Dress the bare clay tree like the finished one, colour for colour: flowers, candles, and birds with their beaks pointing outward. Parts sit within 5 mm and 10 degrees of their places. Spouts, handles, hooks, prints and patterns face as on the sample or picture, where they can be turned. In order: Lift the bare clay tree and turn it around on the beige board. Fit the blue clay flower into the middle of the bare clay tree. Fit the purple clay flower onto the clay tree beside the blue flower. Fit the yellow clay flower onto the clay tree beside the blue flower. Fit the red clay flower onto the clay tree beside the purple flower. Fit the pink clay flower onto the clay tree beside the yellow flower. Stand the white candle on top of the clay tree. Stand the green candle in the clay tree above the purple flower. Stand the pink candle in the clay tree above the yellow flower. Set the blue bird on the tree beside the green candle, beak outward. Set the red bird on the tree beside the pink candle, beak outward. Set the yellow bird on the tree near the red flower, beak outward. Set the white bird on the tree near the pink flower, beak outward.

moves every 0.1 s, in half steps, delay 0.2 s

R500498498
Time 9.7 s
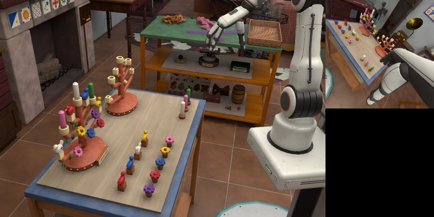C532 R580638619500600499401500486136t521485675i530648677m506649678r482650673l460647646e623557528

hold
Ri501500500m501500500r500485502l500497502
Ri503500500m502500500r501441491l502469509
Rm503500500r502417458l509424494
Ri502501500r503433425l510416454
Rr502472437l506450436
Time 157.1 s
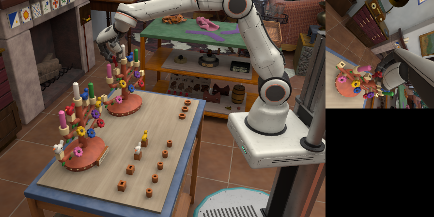C532 R449647597520590538413499548012t521549676i534583678m509583677r486561579l469560572e566565539

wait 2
R502500498
R502506498500500502500
R502510498
R504510499499500504500
R504510499
R504508501
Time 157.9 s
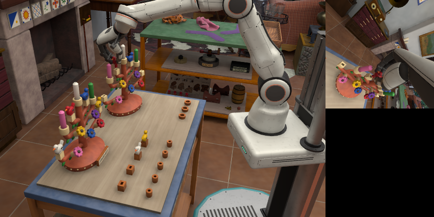C532 R448648597519591538413499548012t521549676i534583678m509583677r486561579l469560572e566565539

R502510500502502500500
R502510500
R502510498500500500500
R504508499
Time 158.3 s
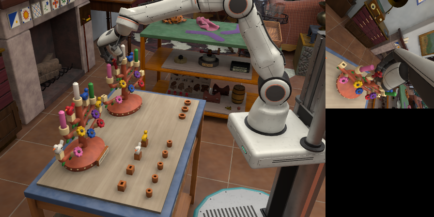C532 R449651597519591538413497549012t521549676i534583678m509583677r486561579l469560572e566565539

R502510500
R502510500
R502510500
R502508498
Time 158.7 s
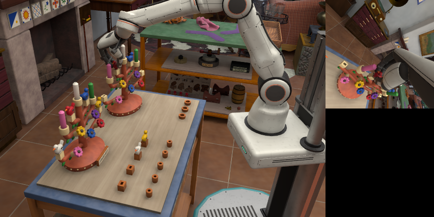C532 R449654597519591538413498549012t521549676i534583678m509583677r486561579l469560572e565565539

R502508498
Rt503519494m500491496
R502498500
hold
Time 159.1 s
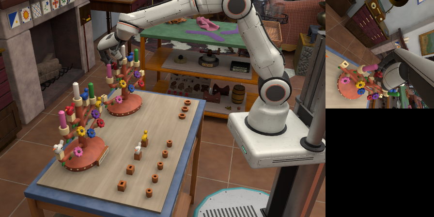C532 R449655597518591538413497549012t520549676i534583678m509583677r486561579l469560572e565565539

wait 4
Rt502514496i498493498m499494497
Rt501504499i500498499m500498499
Rt500499500i500501500m500501500
Rt500499500i500501500m500501500
Rt500498500i500502500m500502500
Rt500498500i500502500m500502500
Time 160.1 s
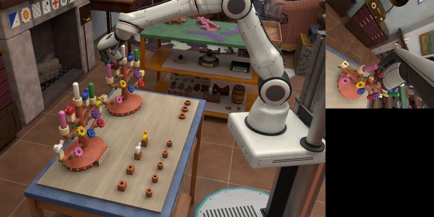C532 R449654597519591538413497549015t521548676i534584678m509585677r486561579l469560572e565565539

Rt500494500i500507500m500507500r500499502l500499502
R501492496t501493500i500507500m500507500r500498506l501498505
R498472490i500506500r500498504l502496506
R493448479m500503500r500498508l501498507
R489424468t500498501i500502501m500502501r500500505
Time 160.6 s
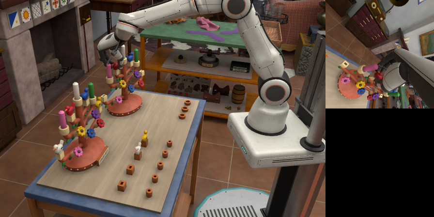C532 R448654597519591538413498549028t521542676i534591678m509591677r486560582l469558574e565565539

R489416454501498504500r500500505l500500504
R499426429502492510500t500499500i500501500r500500503
R514450407502488516500r500500503l501500502
R532490398500484516500r500499502l501500502
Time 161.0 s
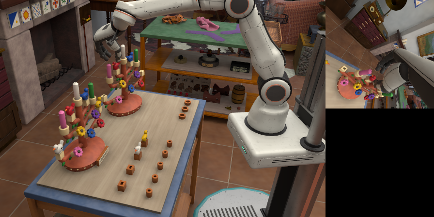C532 R446640591517591538413496548035t521538677i534594679m509595678r486559590l469556582e567564536

R543526401496484514500r500499502
R552556413492484511500
R554572423491486507500
R557582434487488504500
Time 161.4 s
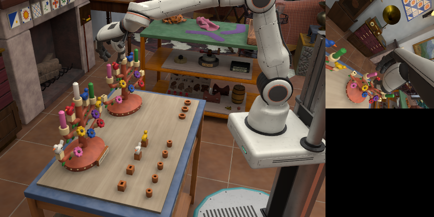C532 R452638567500592539409484537035t521538676i534595678m509595678r486557593l470556584e586555530

R556586438483488504500
R555588444481490503500
R556590448480492501500
R556590452478492499500
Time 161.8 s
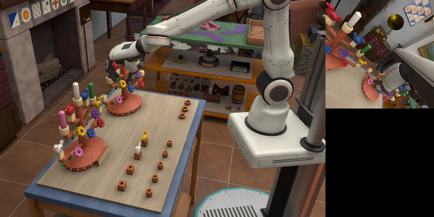C532 R462653554494594532406483531035t521538676i534595678m509595678r486557594l470556584e594554529

R554590452476494496500
R554592454473496494500
R549588457473496494500
R542576464477496492500
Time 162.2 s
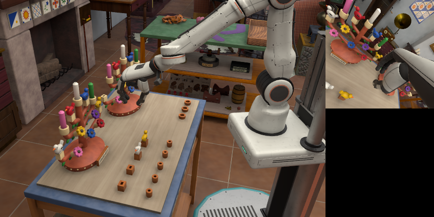C532 R474672543492598518405487528035t521538676i534595678m509595678r486557594l470556584e597553528

R535562469483498491500
R524544477491498493500
R517532484495498493500
R507514493
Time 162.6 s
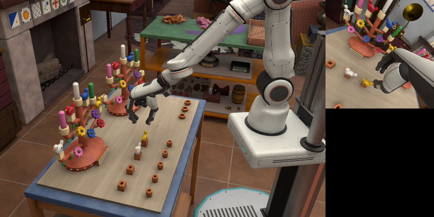C532 R483688534497600502404497527035t521538676i534595678m509595678r486557594l470556584e593554529

hold
R502500500
hold
hold
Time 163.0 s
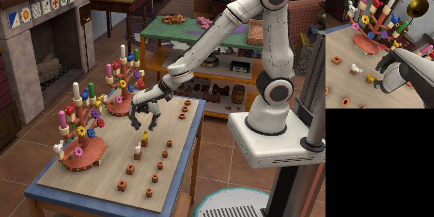C532 R485693531500600500403500526035t521538676i534595678m509595678r486557594l470556584e591554529

hold
hold
hold
R502500502
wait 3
R502512498
R502528498
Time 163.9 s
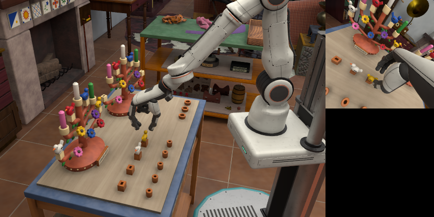C532 R485693531500600500403500526035t521538676i534595678m509595678r486557594l470556584e591554529

R502542498500502500500
R502544498t500501500i500499500m500499500
R503538496t500504500i500495500m500495500
R502526498t500505500i500494500m500494500
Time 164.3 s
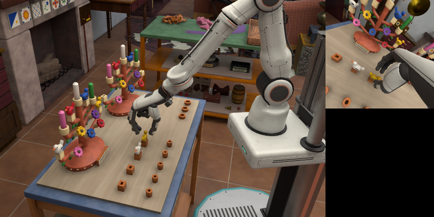C532 R486701531500600500404500527035t521538676i534595678m509594678r486557594l470556584e584556528

R502516500t500510500i500495500m500495500
R502508500t500504500i500494500m500495500
Rt500503500i500495500m500495500
Ri499499500m500499500
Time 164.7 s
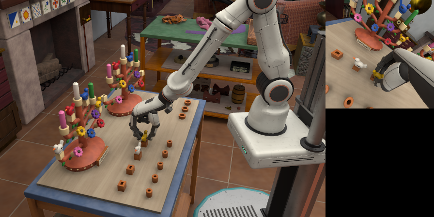C532 R486706531500600500404500527019t521547676i534587678m509587678r486557594l470556584e580557528

Rt501508498i499497499m500497498r500500498l500500499
Rt501517495i499493497m500493496r500500496l500500496
Rt502521493i498489496m499490496r500500496l501501496
Rr500500496l501501496
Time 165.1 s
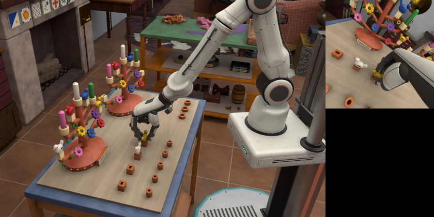C532 R486706531500600500404500527015t522549676i533585678m509585677r486557592l470556584e580558528

Rr500500496l501501497
Rr500501496l501501497
Rr500501496l500501497
Rr499501496l500501497
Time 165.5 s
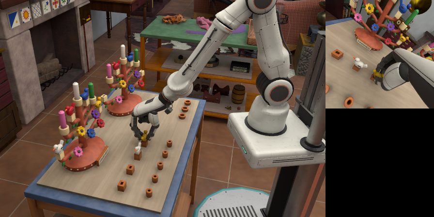C532 R486706531500600500404500527013t522550676i533584678m508584677r486557586l470557578e580557528

R502492502
R502474502r499501497l500501497
R502456500
R502446500r500502498l500501498
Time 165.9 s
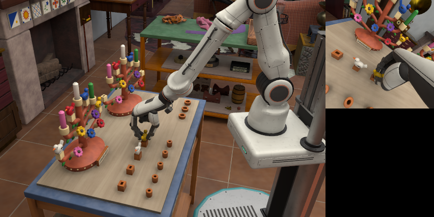C532 R486705531500600500404500527013t522550676i533584678m508584677r486558583l469558575e581557528

R502446500
R500448502500500500500t501519494r500502498
R503446507502500502500
R510432528503504507500
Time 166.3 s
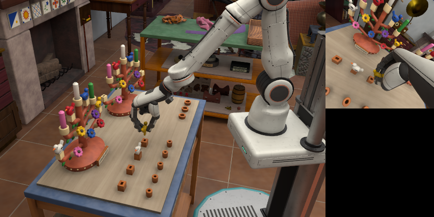C532 R486692531499600500404499527013t521550676i533584678m508584677r486560580l469560572e592554528

R518418555504508511500
R522422580507512509500
R524436593508514503500
R525450601509516497500
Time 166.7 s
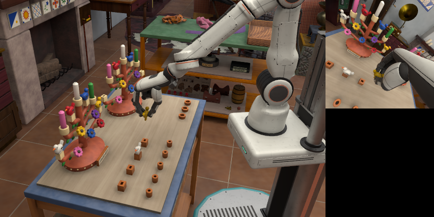C532 R488678539493600502405493531013t521550676i533584678m508584677r486561579l469560572e604552529

R524454609507516495500
R523462613505516495500
R521466614505518495500
R520470618503518492500
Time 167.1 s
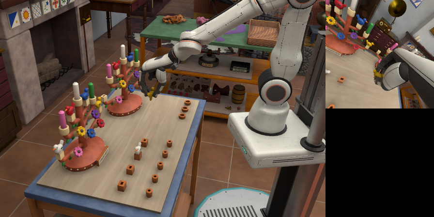C532 R492667561494600507409492541013t521550676i533584678m508584677r486561579l469560572e614552528

R520474618503516492500
R518478620501514494500
R516480622501514494500
R512484623499512494500
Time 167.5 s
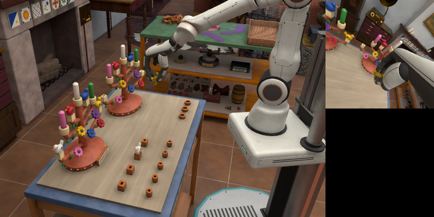C532 R496661586500600508414496551013t521550676i533584678m508584677r486561579l469560572e612552528

R510488623499510496500
R503492624500508498500
R497496623500506500500
R490502622500502502500
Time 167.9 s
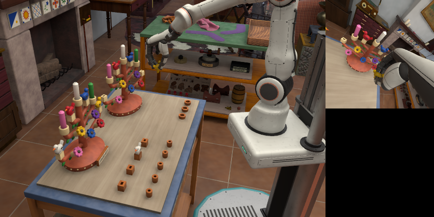C532 R498658611503600504418500558013t521550676i533584678m508584677r486561579l469560572e603553534

R480508618500498502500
R463520608499494504500
R447530593499490504500
R440540562499490504500
